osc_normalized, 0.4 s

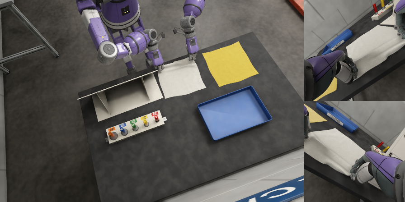R 392 35 16, 3 0 -100, 98 -19 3, 0, tips 18 45 121, 25 58 125, 6 53 123, -10 43 56. L 426 241 13, 5 -1 -100, -98 19 -5, 0, tips 17 -48 119, 23 -61 124, 6 -56 122, -10 -42 56. Base. Camera 1012 -238 1092, -38 10 -92, 47 88 -10

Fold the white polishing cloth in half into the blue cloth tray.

[0.004, -0.001, 0.019, 0.002, -0.007, -0.001, 1.00, 0.000, 0.000, 0.000, 0.000, 0.000, 0.000, 0.000, 0.000, 0.000, 0.000, 0.000, 0.000, 0.021, -0.005, 0.032, -0.007, -0.022, 0.001, 0.88, -0.004, 0.044, 0.024, 0.008, -0.035, 0.011, 0.001, -0.015, 0.013, 0.000, 0.011, 0.054, 0.000, 0.000, 0.000]
